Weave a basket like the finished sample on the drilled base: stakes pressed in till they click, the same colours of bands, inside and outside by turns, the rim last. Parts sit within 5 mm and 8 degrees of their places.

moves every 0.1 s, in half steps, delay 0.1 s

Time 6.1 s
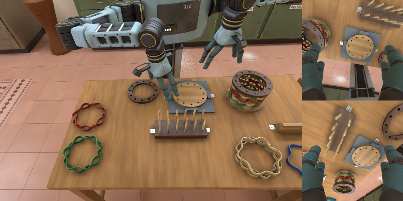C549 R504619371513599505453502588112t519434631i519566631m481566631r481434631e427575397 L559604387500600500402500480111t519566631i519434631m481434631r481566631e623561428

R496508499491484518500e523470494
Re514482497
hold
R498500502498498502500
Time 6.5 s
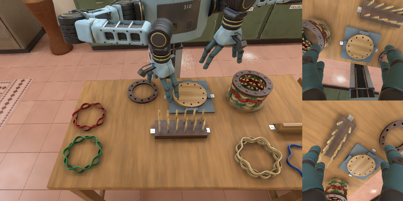C549 R504621371501600501444500583112t519434631i519566631m481566631r481434631e431570396 L559605387500600500402500480111t519566631i519434631m481434631r481566631e623561428

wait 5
R501498504
hold
hold
hold
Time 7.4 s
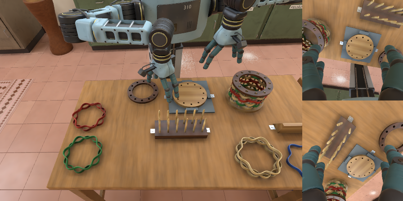C549 R503621371500600500443500582112t519434631i519566631m481566631r481434631e431569396 L559604387500600500402500480111t519566631i519434631m481434631r481566631e623561428

L507510493500488500500t500493500i500507500m500507500r500493500
L515522481500476500500t500488500i500512500m500512500r500488500
L521536470500464500500t500488500i500512500m500512500r500488500
L526544463500456500500t500489500i500511500m500511500r500489500
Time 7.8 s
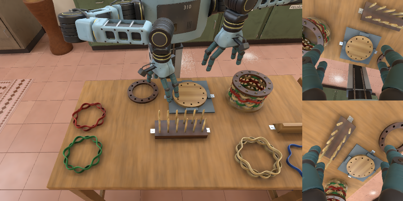C549 R503621371500600500443500582112t519434631i519566631m481566631r481434631e431569396 L560606386500600501404500473099t519557631i519442631m481442631r481558631e623562428

L527548460500452500500t500489500i500511500m500511500r500489500
L529550460498450500500t500489500i500511500m500511500r500489500
L529550460498448500500t500489500i500511500m500511500r500489500
L529550460498448498500t500489500i500511500m500511500r500489500
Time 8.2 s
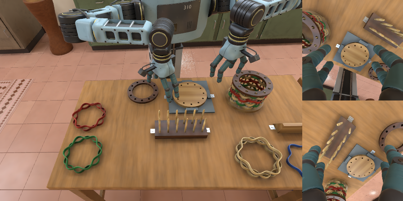C549 R503621371500600500443500582112t519434631i519566631m481566631r481434631e431569396 L565615378500600501415500447070t519542631i519456631m481456631r481544631e624566427

L529550460500448498500t500489500i500511500m500511500r500489500
L529550458498450498500t500488500i500511500m500511500r500489500
L529550458498450500500t500489500i500512500m500512500r500488500e494514489
L529550458498450500500t500494500i500511500m500511500r500489500
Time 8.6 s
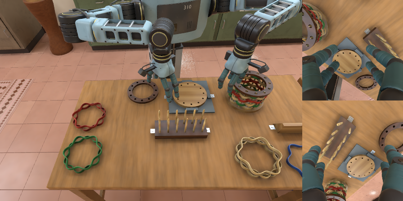C549 R503621371500600500443500582112t519434631i519566631m481566631r481434631e431569396 L569622372500600501431501428047t519530631i519467632m481467632r481533632e623568426

L529548458498448500500t500496500i500506500m500506500r500494500
L529548458498448500500t500496499i500504499m500504499r500496499
L529550458498448500500t500491498i500511497m500511497r500489497
L529550458498450498500t500499500i500502500m500502500r500498500
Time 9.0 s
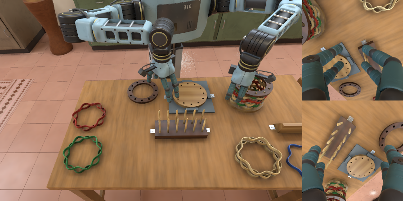C549 R503621371500600500443500582112t519434631i519566631m481566631r481434631e431569396 L574630365500600501454500411032t519523631i519475631m481475631r481525631e622571425

L529550458500450498500
L529550458500450498500t500504501
L529550458498448500500
L529550460498448500500
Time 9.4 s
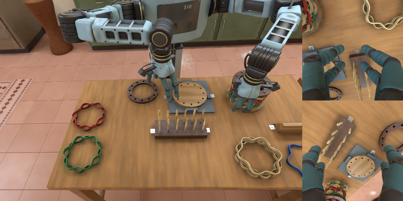C549 R503621371500600500443500582112t519434631i519566631m481566631r481434631e431569396 L578638358500600501480501402030t519523631i519477631m481477631r481523631e620574422

L529550460498448500500
L529550460498450498500
L529550458498450498500
L529550458498450498500
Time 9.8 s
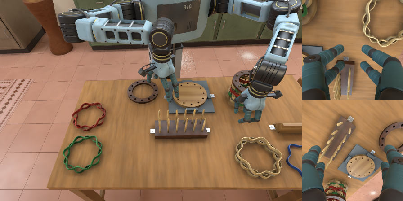C549 R503621371500600500443500582112t519434631i519566631m481566631r481434631e431569396 L583647350500600501511501401030t519524631i519477631m481477631r481523631e616580418

L529550458498448500500
L529550460498450500500
L526554465498452500500
L521558470500458498500
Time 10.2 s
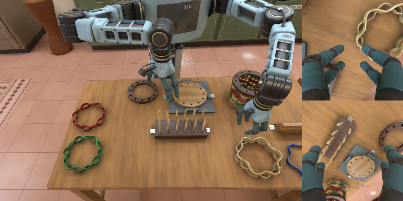C549 R503621371500600500443500582112t519434631i519566631m481566631r481434631e431569396 L588655343500600501538501407030t519524631i519477631m481477631r481523631e611585415

L514558479500470498500
L510552488
L505536495
L502520500
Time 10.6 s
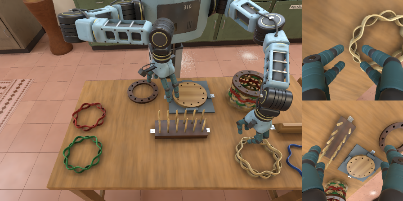C549 R503621371500600500443500582112t519434631i519566631m481566631r481434631e431569396 L590664340500600501549501413030t519524631i519477631m481477631r481523631e606591413

L500508502498500500500
hold
hold
hold
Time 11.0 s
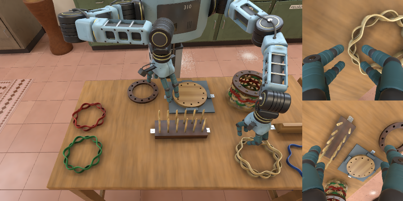C549 R503621371500600500443500582112t519434631i519566631m481566631r481434631e431569396 L590665340500600500549500413030t519524631i519477631m481477631r481523631e606591413

hold
hold
L499496504
L499496506
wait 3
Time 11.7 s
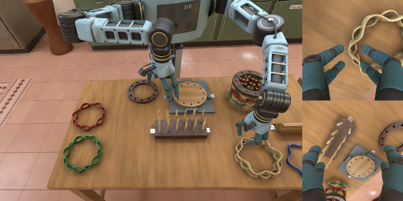C549 R503621371500600500443500582112t519434631i519566631m481566631r481434631e431569396 L590665340500600500549500413030t519524631i519477631m481477631r481523631e606591413

hold
R521508502t500512500i500488500m500488500r500512500
R545516500
R579530497t500511500i500489500m500489500r500511500
R605538494t500510499i500490499m500490499r500510499
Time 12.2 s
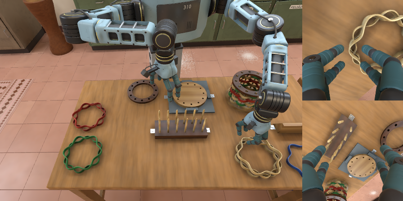C549 R507622371500600500443500582095t519445631i519556632m481556632r481444632e433569395 L590665340500600500549500413030t519524631i519477631m481477631r481523631e606591413

R623546495t500511500i500489500m500490500r500510500
R633550495t500511500i500489500m500489500r500511500
R635552495t500512500i500489500m500489500r500511500 L501498504
R635552495t500512500i500489500m500489500r500511500
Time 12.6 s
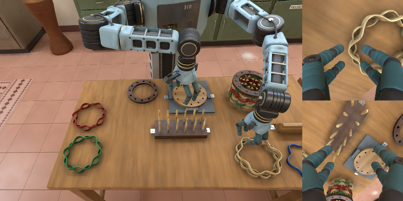C549 R526629369499600501443499582071t519457631i519544631m481545631r481455631e449571388 L590665340500600500549500413030t519524631i519477631m481477631r481523631e606591413

R631550496t500512500i500489500m500489500r500511500
R621548495t500512500i500489500m500489500r500511500
R593546497t500512500i500488500m500488500r500512500
R561542499t500512500i500488500m500488500r500512500
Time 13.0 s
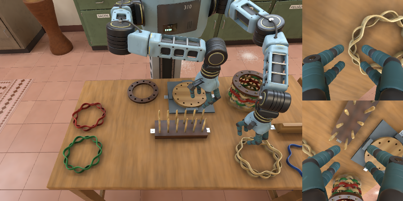C549 R546637368499600501443499582044t519472631i519532632m481532632r481468632e470575386 L590665340500600500549500413030t519524631i519477631m481477631r481523631e606591413

R531530500t500506500i500487500m500487500r500513500
R511516502498502498500t500505500i500494500m500494500r500506500
Ri500494500m500494500r500506500
R498502502t500506498i500493497m500493497r500507497
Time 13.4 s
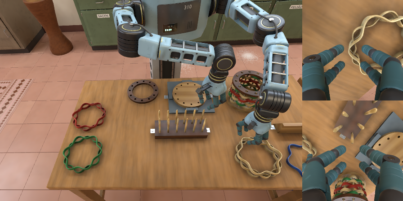C549 R552642367499600500444499583023t519481631i519520632m481521632r481479632e478578386 L590665340500600500549500413030t519524631i519477631m481477631r481523631e606591413

Rt500501500i500498500m500497500r500503500
Rt500499500m500499500r500501500
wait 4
R496498501
hold
hold
